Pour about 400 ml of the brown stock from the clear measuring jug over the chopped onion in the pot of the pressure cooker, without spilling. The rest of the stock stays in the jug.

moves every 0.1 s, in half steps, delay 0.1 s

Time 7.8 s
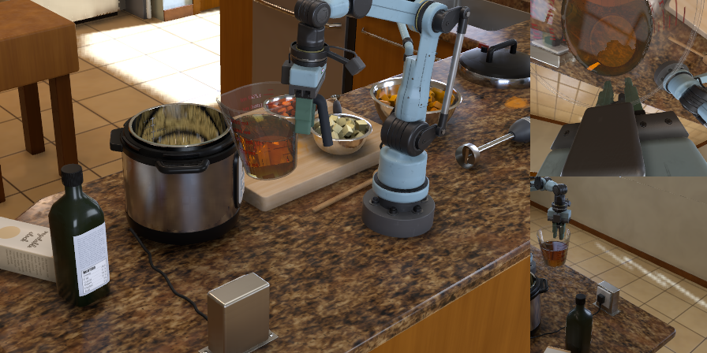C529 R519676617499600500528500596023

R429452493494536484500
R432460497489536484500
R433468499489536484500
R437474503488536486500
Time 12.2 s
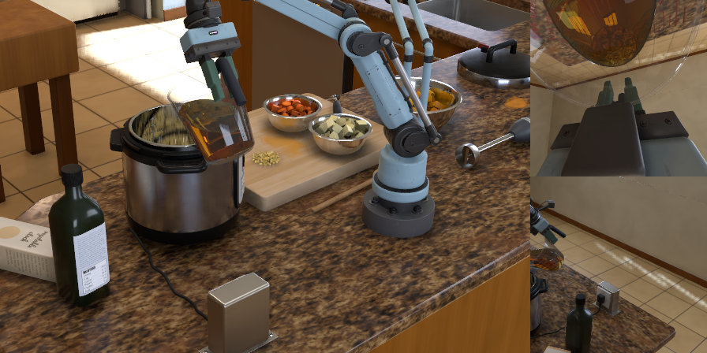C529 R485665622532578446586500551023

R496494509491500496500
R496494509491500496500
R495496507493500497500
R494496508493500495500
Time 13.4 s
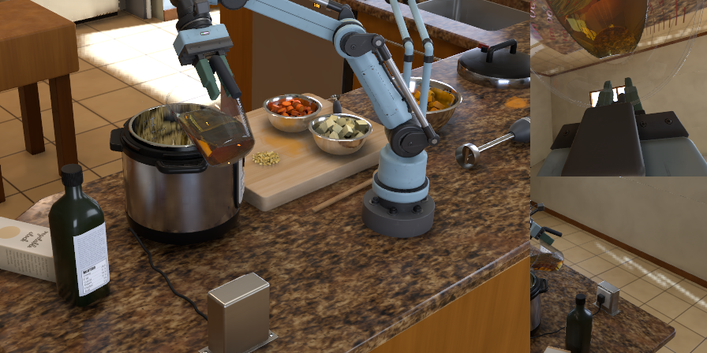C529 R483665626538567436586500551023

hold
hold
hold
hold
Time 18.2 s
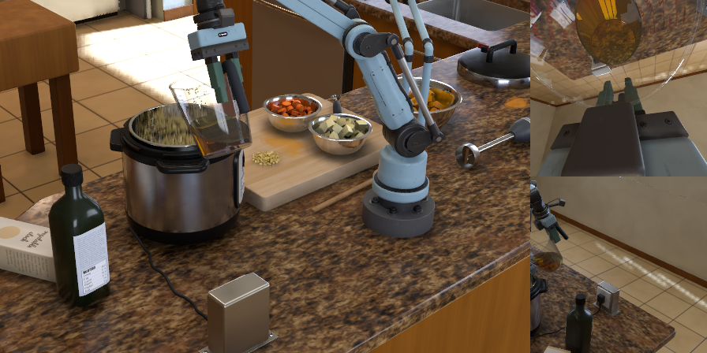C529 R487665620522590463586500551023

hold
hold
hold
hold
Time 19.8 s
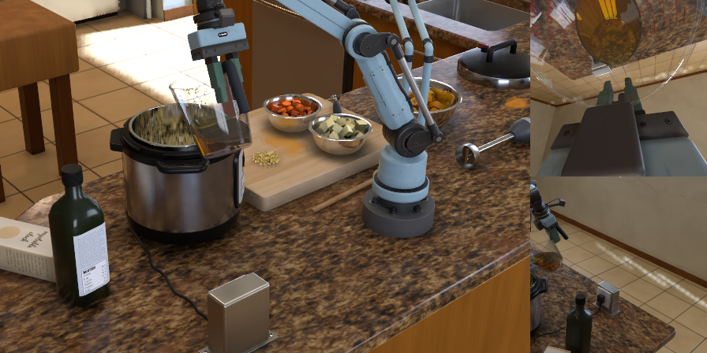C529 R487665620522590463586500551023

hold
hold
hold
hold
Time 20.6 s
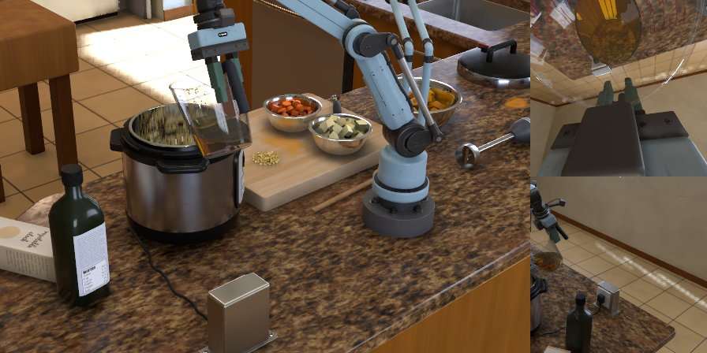C529 R487665620522590463586500551023

hold
hold
hold
hold
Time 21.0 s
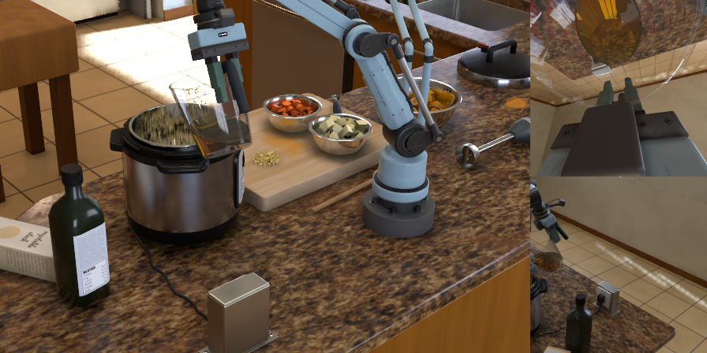C529 R487665620522590463586500551023

hold
hold
hold
hold
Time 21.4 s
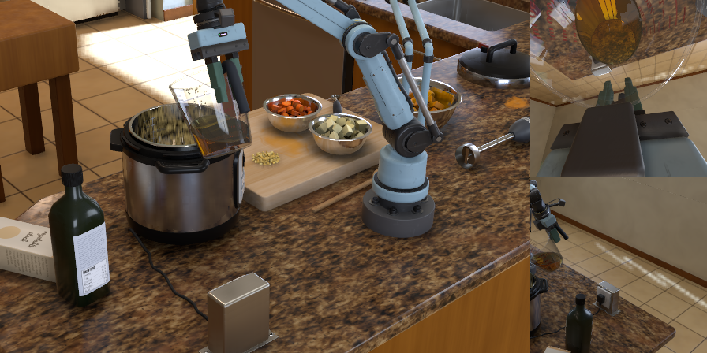C529 R487665620522590463586500551023

hold
hold
hold
hold
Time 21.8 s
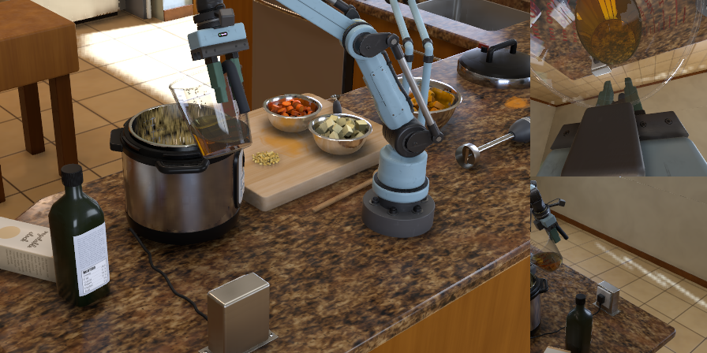C529 R487665620522590463586500551023

hold
hold
hold
hold
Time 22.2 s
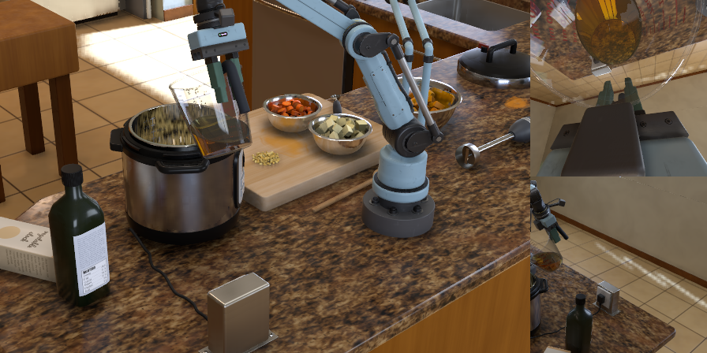C529 R487665620522590463586500551023

hold
hold
hold
hold
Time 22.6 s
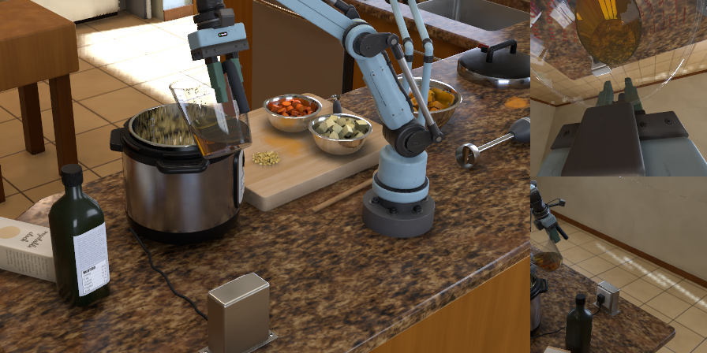C529 R487665620522590463586500551023

hold
hold
hold
hold
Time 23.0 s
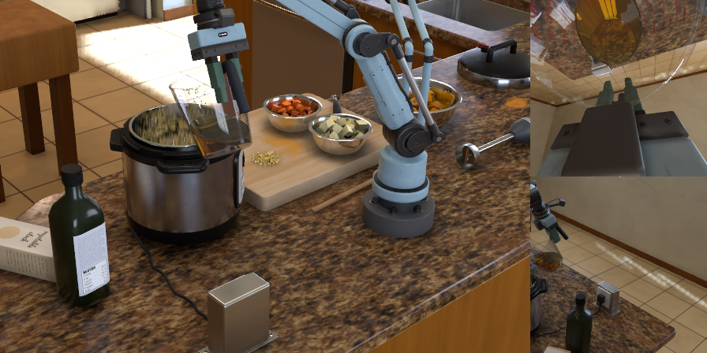C529 R487665620522590463586500551023

hold
hold
R501496498502498501500
R504496495504494502500
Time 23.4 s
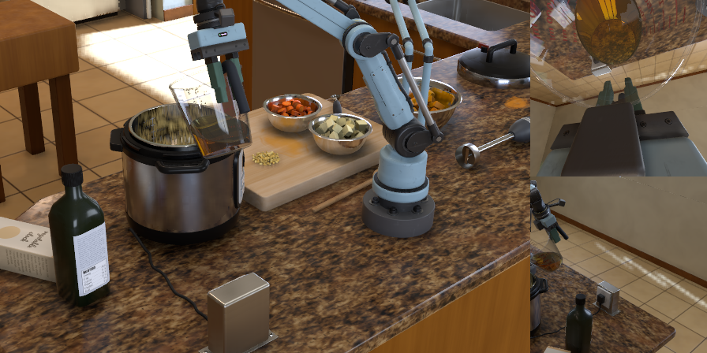C529 R487665620522590463586500551023

R510494491505488504500
R516494487508484506500
R526494485509478508500
R537496481513474510500
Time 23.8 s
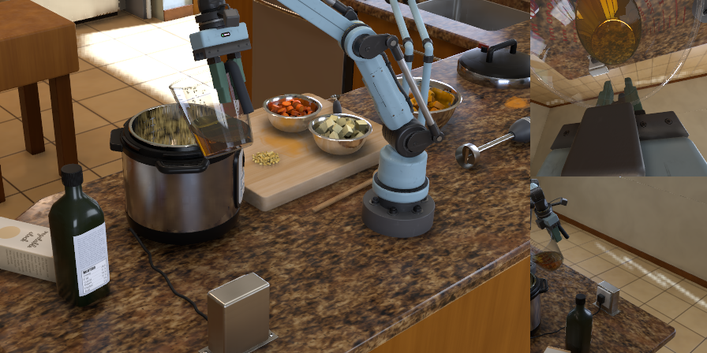C529 R488665618522592467583500556023

R550498480514468513500
R558500482518466514500
R565504485517464516500
R566506487516464518500
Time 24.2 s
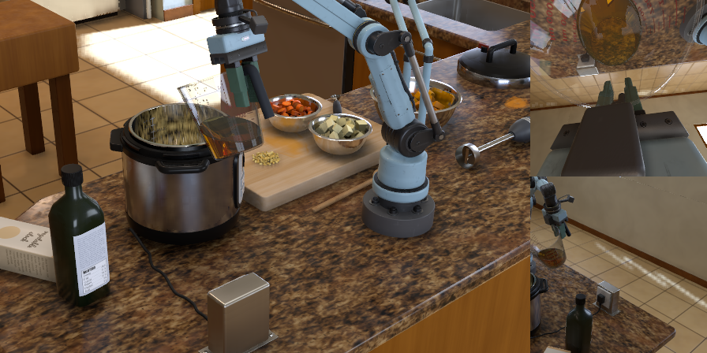C529 R497665615521596479570500571023

R569510491514464519500
R570514495513464521500
R572520501512464523500
R571524502512464523500
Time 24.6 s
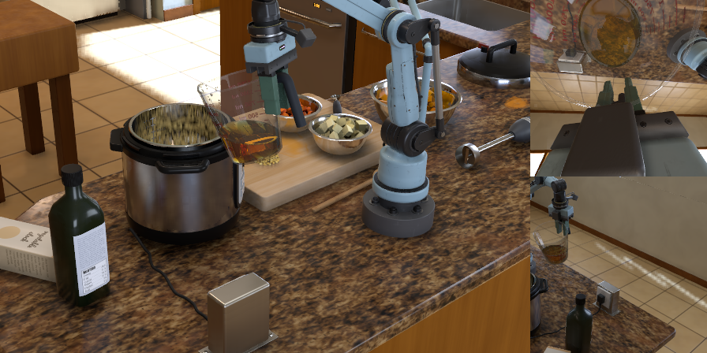C529 R510667613512599492552500586023

R567528505510464522500
R566534509508462521500
R562544514506462520500
R558554516505462519500
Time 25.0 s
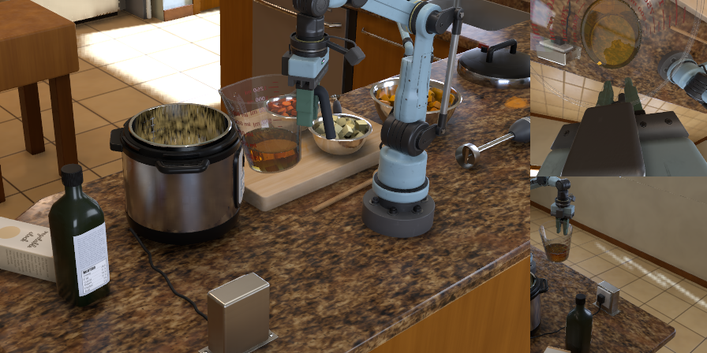C529 R523673613499600500529500596023

R552566520503462519500
R549578523502460516500
R544592525501460513500
R537604525500462511500
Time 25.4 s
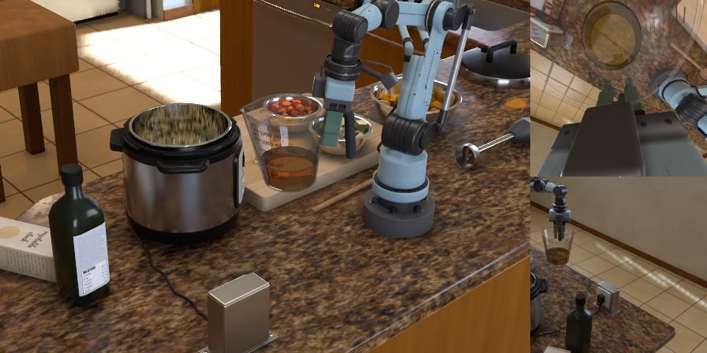C529 R533686617488599500504500600023

R529612523500466509500
R524616521500472504500
R518616519501480503500
R513612516499486502500
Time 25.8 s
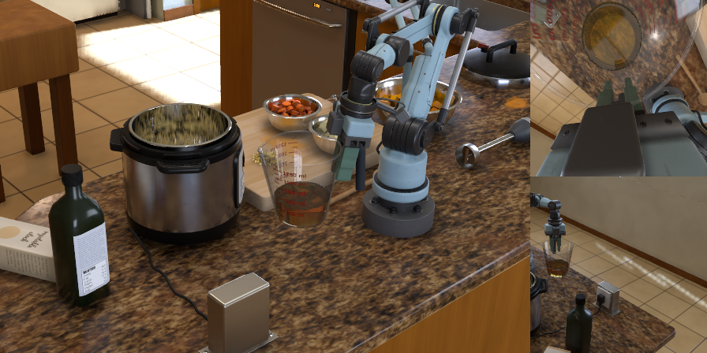C529 R540707621484599497481500598023

R508600512
R505586509
R504564506
R503546503
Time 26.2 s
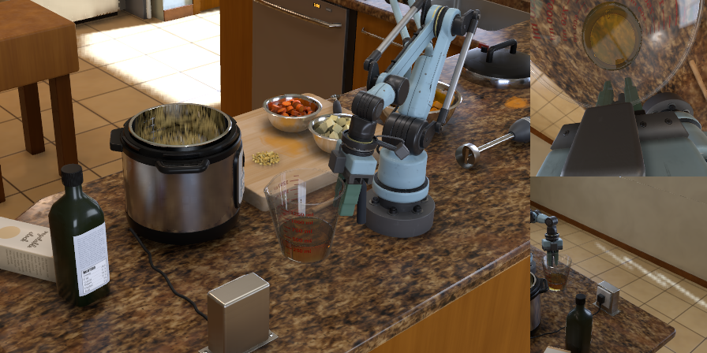C529 R542728624484599496475500597023

R501530503
R499524502
hold
R498504499
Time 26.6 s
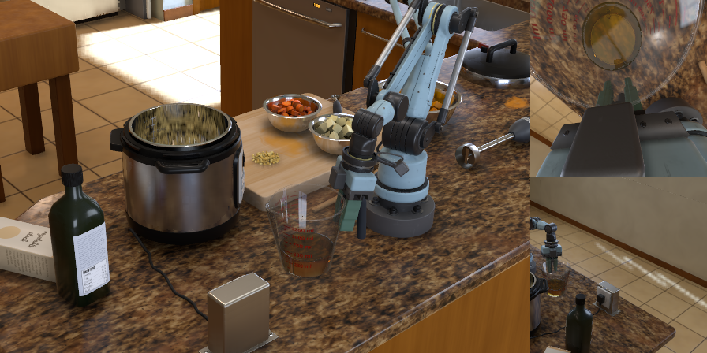C529 R542735625484599496475500597023

hold
hold
hold
hold
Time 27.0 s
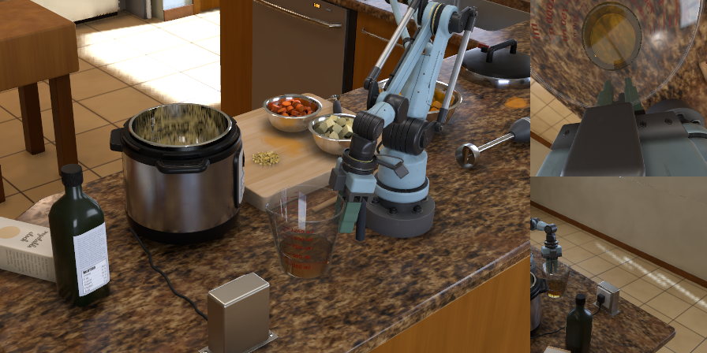C529 R542736625483598496475500597023

hold
hold
hold
R500502500500498500527
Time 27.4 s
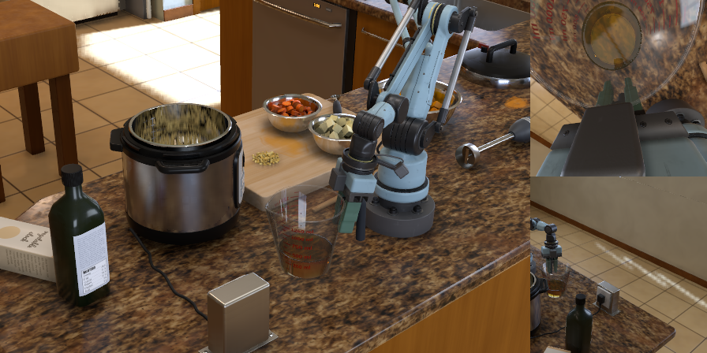C529 R542736624483598496475500597023

hold
hold
hold
hold
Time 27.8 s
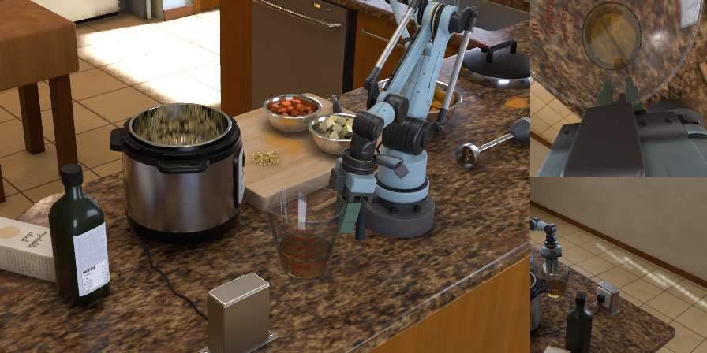C529 R542736625483598496475500597033

hold
R502500501500500500525
R502494501
R504484502501500498515
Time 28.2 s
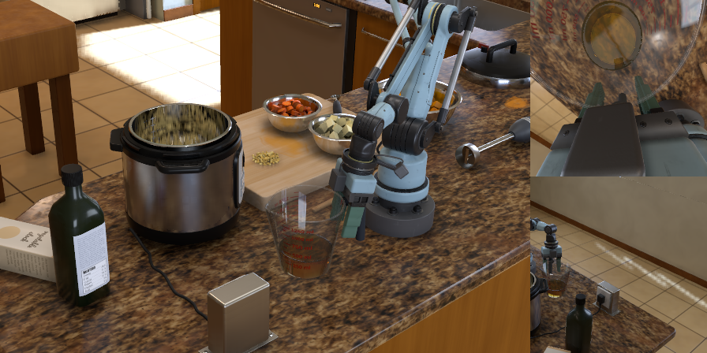C529 R542736625483598496474500597064

R506468501502500496500
R510452502501500494504
R514434504501500492500
R515420505502500490503
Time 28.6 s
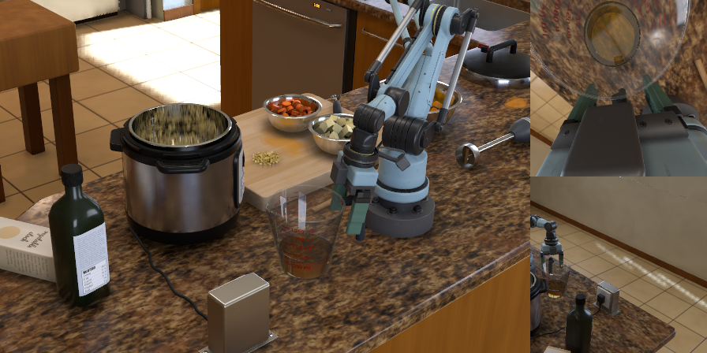C529 R543731625485599496474500597083

R517412505502500490500
R517412505502500490504
R515424505504500491500
R512440503503500493504
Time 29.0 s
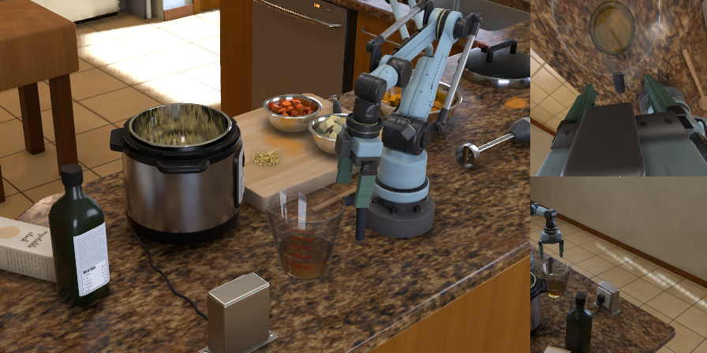C529 R546715626491600497474500597090

R508460501502500494500
R504474500
hold
R500496500
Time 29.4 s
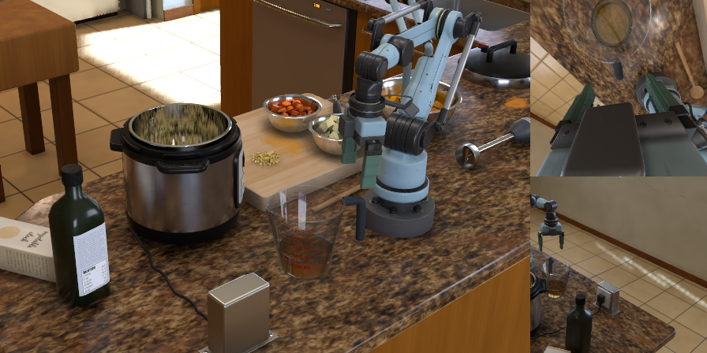C529 R548706626495600499474500597094

hold
hold
hold
hold
